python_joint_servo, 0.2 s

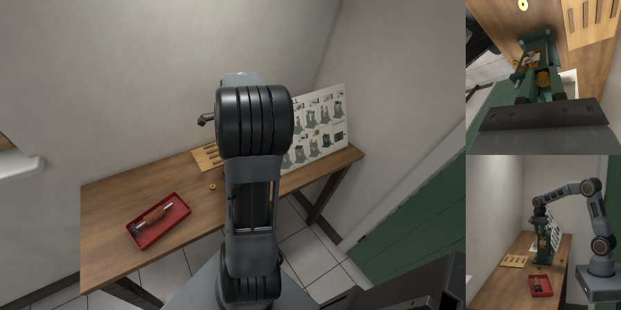R joints 41 12 105 0 63 -104, 374 -272 965, -1 0 -100, 89 -45 -1, 24. Torso joints 414. Base. Head -45 46. Camera -4 109 1443, 49 -49 -72, -71 -70 0
arm.servo_j([0.712, 0.211, 1.841, -0.006, 1.094, -1.808])
arm.gripper.move(0.024)
torso.move(0.414)
base.move(0.000, 0.000, 0.000)
head.move(-0.790, 0.801)

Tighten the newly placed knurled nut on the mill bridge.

arm.servo_j([0.711, 0.212, 1.839, -0.003, 1.096, -1.311])
arm.gripper.move(0.000)
